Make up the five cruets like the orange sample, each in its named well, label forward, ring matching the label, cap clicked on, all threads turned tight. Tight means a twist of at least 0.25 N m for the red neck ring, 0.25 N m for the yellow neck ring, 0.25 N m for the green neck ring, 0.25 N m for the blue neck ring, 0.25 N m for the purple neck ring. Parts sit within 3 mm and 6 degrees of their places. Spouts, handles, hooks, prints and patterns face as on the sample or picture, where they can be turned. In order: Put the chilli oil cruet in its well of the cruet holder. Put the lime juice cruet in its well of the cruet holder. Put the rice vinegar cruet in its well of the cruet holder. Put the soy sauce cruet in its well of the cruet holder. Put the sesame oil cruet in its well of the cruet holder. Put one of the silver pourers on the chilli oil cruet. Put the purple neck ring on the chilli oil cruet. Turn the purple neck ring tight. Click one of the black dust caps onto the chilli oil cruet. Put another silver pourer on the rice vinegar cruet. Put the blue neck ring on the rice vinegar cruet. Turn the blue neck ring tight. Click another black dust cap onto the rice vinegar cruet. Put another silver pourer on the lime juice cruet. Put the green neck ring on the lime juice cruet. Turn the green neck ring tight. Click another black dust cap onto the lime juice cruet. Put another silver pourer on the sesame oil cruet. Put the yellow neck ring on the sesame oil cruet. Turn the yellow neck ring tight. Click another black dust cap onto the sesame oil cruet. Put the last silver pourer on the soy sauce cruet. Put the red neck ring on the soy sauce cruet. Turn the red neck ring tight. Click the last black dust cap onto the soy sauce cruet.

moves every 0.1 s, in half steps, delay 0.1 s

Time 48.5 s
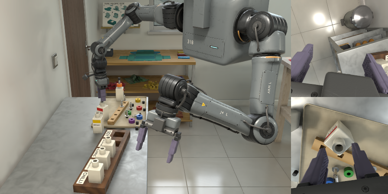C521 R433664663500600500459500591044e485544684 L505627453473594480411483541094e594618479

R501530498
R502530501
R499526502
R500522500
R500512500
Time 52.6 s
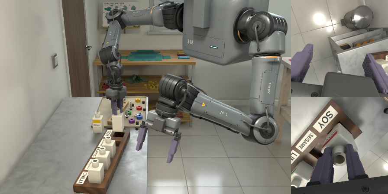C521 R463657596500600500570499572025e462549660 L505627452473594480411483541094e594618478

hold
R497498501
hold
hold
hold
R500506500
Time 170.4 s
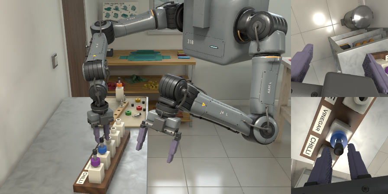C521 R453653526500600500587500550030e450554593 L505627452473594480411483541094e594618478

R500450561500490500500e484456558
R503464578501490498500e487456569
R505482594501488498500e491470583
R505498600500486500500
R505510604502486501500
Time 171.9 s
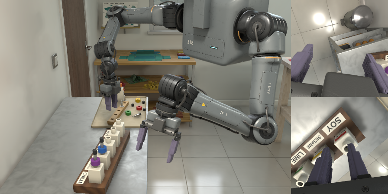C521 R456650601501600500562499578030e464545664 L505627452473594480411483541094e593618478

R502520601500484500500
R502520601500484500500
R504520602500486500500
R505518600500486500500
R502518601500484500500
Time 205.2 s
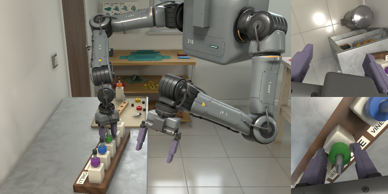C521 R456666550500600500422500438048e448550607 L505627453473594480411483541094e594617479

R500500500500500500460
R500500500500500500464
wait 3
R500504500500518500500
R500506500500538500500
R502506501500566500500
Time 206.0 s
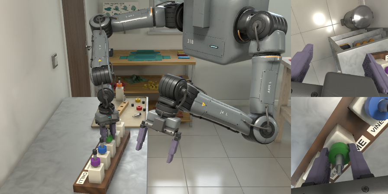C521 R456666550500600500418500442035e448551607 L505627453473594480411483541094e594617479

R502506501500592500500
R502506501500602500500
R502506501500604500500
R501506503500604500500e504520514
R501506503500608500500
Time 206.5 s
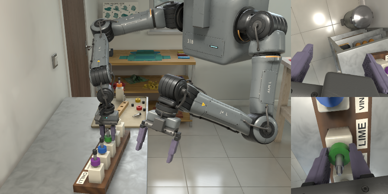C521 R456667549500600500402500518036e449557610 L505627453473594480411483541094e594617479

R501506503500612500500
R502504501500610500500
R502504501500610500500
R502502501500608500500e506520508
R502502501500608500500
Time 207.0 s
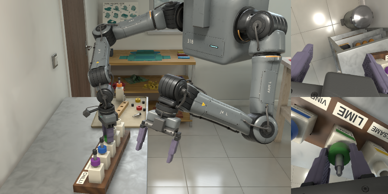C521 R456667550500600500462500593036e450563614 L505627453473594480411483541094e594617479

R498502499500610500500
R500502500502608501500
R500502500502606501500e505516504
R500502500500608500500
R499500502500606500500
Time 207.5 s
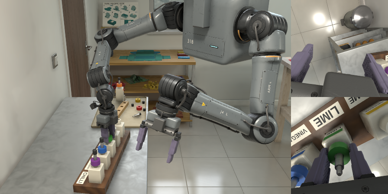C521 R456667550500600500557500582037e452568616 L505627452473594480411483541094e594617479

R499500502500606500500
R499502502500608500500
R502502501500606500500e507514504
R502502501501606498500
R502500501501608498500e498498499
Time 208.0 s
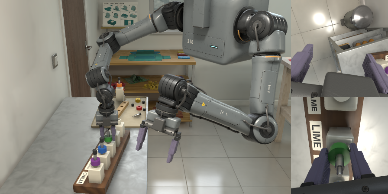C521 R456667550500600500600500497037e454573618 L505627452473594480411483541094e594617479

R502500501500604500500
R501500498500592500500
R501500498500574500500
R500500500500544500500
hold
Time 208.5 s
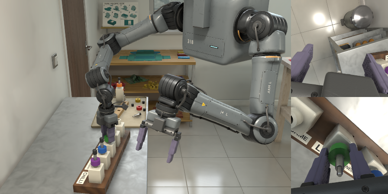C521 R456667550500600500563500422037e455575619 L505627453473594480411483541094e594617479

hold
R501500498498504499515
hold
hold
hold
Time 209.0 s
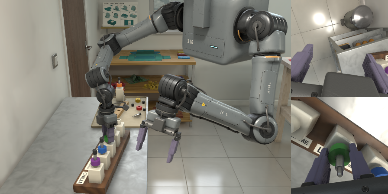C521 R456667550500600500557500418036e455575619 L505627453473594480411483541094e594617479

hold
hold
hold
hold
hold
R499478502500496500500e489474496
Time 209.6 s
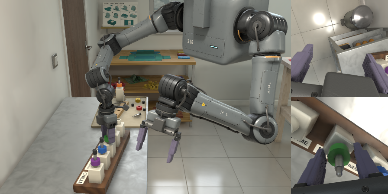C521 R456667550500600499556499417051e455575619 L505627453473594480411483541094e594617479

R499456502500492500500e480452498
R498442506500488500500e480446502
R507440517500484500500e482438511
R516460549500480500500e488444538
R524484579501476498500
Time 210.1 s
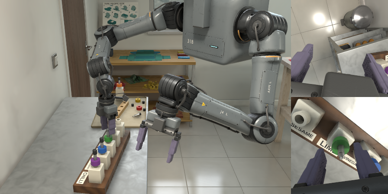C521 R457655551500600499564499423051e450563621 L505627452473594480411483541094e594617479

R531504595501474498500
R532514600500472500484
R532518600502470501500
R530518599500468500500
R530520599500468500500
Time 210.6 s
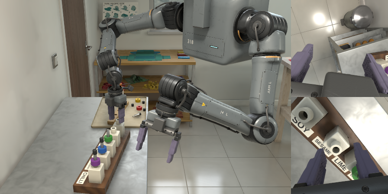C521 R465656577500600500581500442051e455558644 L505627453473594480411483541094e594617479

R529520601500468500500
R527520601500466500500
R527518601501466498500
R523518601500466500500
R521520603500466500500
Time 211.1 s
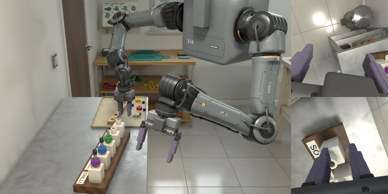C521 R473661605501600500596499470035e468552668 L505627453473594480411483541094e594617479

R518520604500464500500
R516518603500464500500
R514518605500464500500
R510520604500466500500
R508520603500466500500e546470529
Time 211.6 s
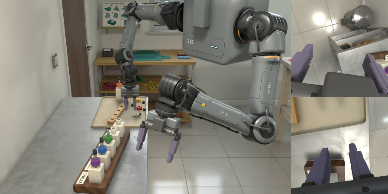C521 R477667634501600500600499504035e485541684 L505627453473594480411483541094e594617479

R506518602500464500500
R502518603500464500500
R500520607500466500500
R497520606500468500500
R495518603500468500500
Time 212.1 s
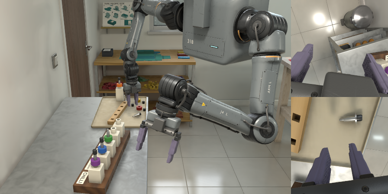C521 R478672663501600500593499536035e495533689 L505627453473594480411483541094e594617479

R493518603500468500500
R493518605499470502500
R495520605500472500500e492514498
R495522603502472501500e481524492
R493526596502474501500e464534481
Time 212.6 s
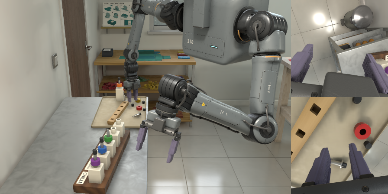C521 R477678693501600500579499562035e494534689 L505627453473594480411483541094e594617479

R494532588500476500500e455548478
R496538561500482500500
R500536534500490500500
R499522510
hold
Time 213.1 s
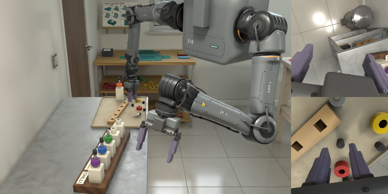C521 R475687713501600500565499576035e484547683 L505627453473594480411483541094e594617479

R499500502
hold
R500502500
R500512500
R501524503
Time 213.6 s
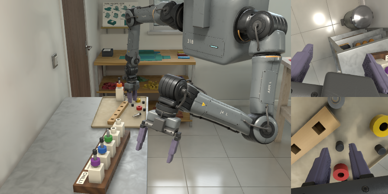C521 R475688713501600500565499576035e484548683 L505627453473594480411483541094e594617479

R500534500
R500536500e500538492
R500522500e503524497
R503506503
hold
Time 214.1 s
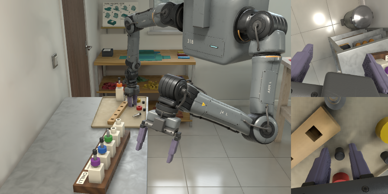C521 R476695713501600500565499576035e483556681 L505627452473594480411483541094e594617479

R499500497500500500465
R501500498
hold
hold
hold
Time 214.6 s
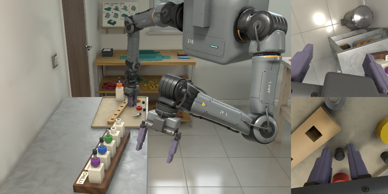C521 R475695713501600500565499576024e483556681 L505627453473594480411483541094e594617479

hold
hold
hold
R499484497
R495468488
R487462462500502500500
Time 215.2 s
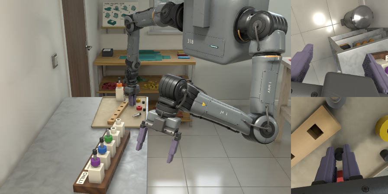C521 R475693713501600500565499576016e483555681 L505627452473594480411483541094e594617479

R480464431500504500500
R471470411500506500500
R469472405500506500500
R470472401500506500500
R468474400500506500500
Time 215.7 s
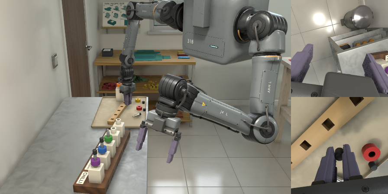C521 R468684691500600501569500573016e485541684 L505627453473594480411483541094e594617479

R468476400498506499500
R470474401498506499500
R472474401500506500500
R473474399500506500500
R475474398501508498500
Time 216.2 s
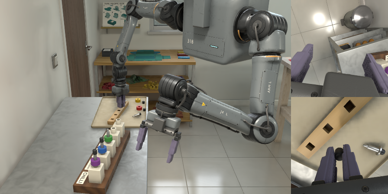C521 R460676663500600500573500569016e485538684 L505627453473594480411483541094e594617479

R477474399501508498500
R479474397500506500500
R484474397500506500500
R486474395500508500500
R488474396500508500500
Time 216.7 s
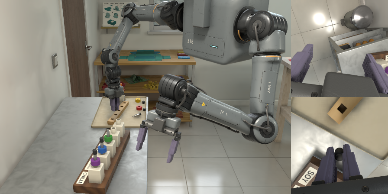C521 R455668634500600500577499563016e480544680 L505627453473594480411483541094e594617479

R492474397500506500500
R494474398500506500500
R497474396500508500500e456536447
R499474395500508500500e452530439
R501474396500506500500
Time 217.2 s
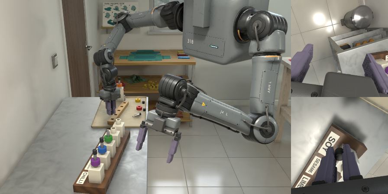C521 R453661605500600500582500558016e470554669 L505627453473594480411483541094e594617479

R505474397501506498500
R505474397500506500500
R505474395500506500500e458518414
R507474395498506499500e456498405
R507474397500506500500e457480401
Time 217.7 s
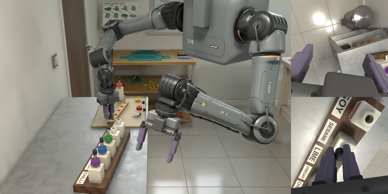C521 R454653576500600500585500553016e457562648 L505627453473594480411483541094e594617479

R506476399500504500500e462468394
R505482403500504500500e469462396
R504494428500504500500e482470417
R504504453e491478443
R503506478
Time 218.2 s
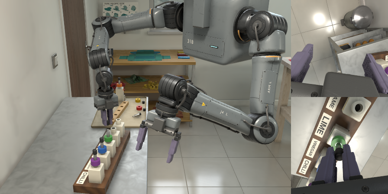C521 R456649552500600500587500549016e448554620 L505627452473594480411483541094e594617479

hold
hold
R500500500
hold
R501506498
R501514498
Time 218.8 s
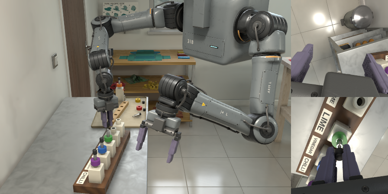C521 R456650550500600500587500549016e448553617 L505627453473594480411483541094e594617479

R502520501
R500520500
R500518500
R500518500
R502518501
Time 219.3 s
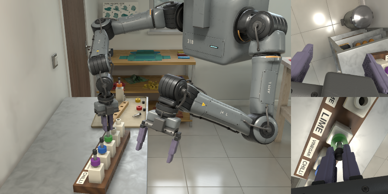C521 R456655550500600500587500549016e448555616 L505627453473594480411483541094e594617479

R501518503
R503524503
R503530503
hold
hold
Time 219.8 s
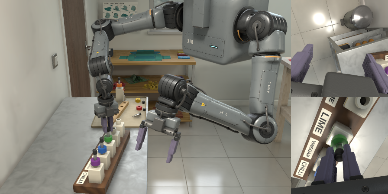C521 R456657550500600500587500549016e448557616 L504627453473594480411483541094e594617479

R503512503
R501502503
R501492503
R500484500
R498486499
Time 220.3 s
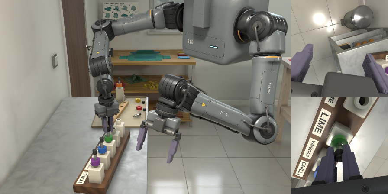C521 R456656550500600500587500549016e448557616 L505627452473594480411483541094e594618479

hold
hold
R500504500
R500510500501500498515
R500508500
hold
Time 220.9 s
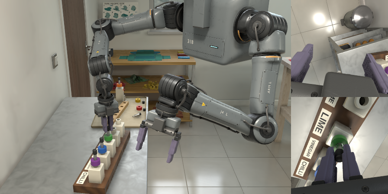C521 R456656550501600500587499549016e448557616 L505627452473594480411483541094e594617479

hold
hold
hold
R500478500500502500500
R501458504
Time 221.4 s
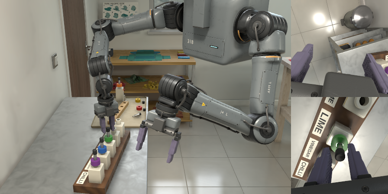C521 R456656550501600500587499549031e448557616 L505627453473594480411483541094e594617479

R499456529500504500500
R501468557500506500500e501472557
R503488585500506500500
R504504602500508500500
R504514608500508500500
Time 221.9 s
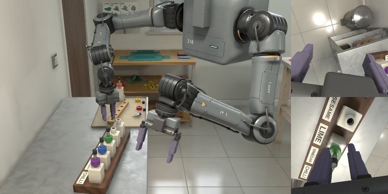C521 R456647564500600500589500545031e449551629 L505627452473594480411483541094e594617479

R502518607500508500500
R504518608500508500500
R505518606500508500500
R505518606501510498500
R502518607502510501500
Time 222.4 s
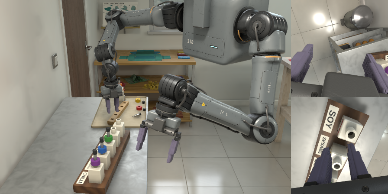C521 R457652595501600500593500537031e460550657 L505627453473594480411483541094e594617479

R502518607502508501500
R505518606500508500500
R504518608500510500500
R502518607500510500500
R503518606500510500500
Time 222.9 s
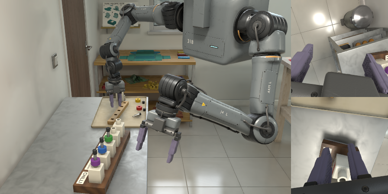C521 R458657625501600500596499528031e478544679 L505627453473594480411483541094e594617479

R502518607500510500500
R504518608500510500500e558482535 Le502500501
R503518606500510500500e554486529
R503518606500510500500
R504518608500510500500
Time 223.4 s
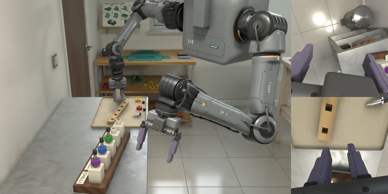C521 R459662654501600500598499519031e494538689 L505627453473594480411483541094e594617479

R502518607499510502500
R502518607500510500500
R503516606500510500500e517498507
R505516606502508501500
R505518606502508501500
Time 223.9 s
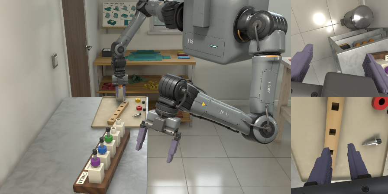C521 R460667685501600499600499510031e501535692 L505626452473594480411483541094e594617479

R503520606500508500500
R501518605500508500500
R502518607502508501500
R503520604502508501500e452520479
R503522597499508502500e439532468
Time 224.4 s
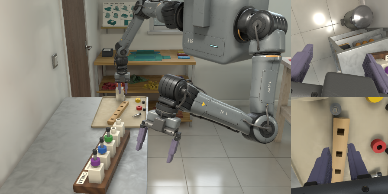C521 R461673715501600500600499502031e496538690 L505627453473594480411483541094e594617479

R502524574499506502500e442544465
R501522544
R501516517
R499506502500500500500
R499502502
